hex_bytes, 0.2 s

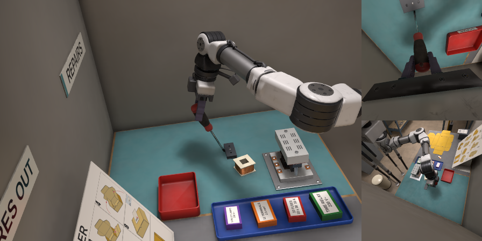R -26 622 1020, -26 96 -1, 6 0 -100, 32. Base. Camera 785, -7 53 84, 99 13 0

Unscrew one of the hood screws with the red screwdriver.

9028067548029287FEBB6800800800
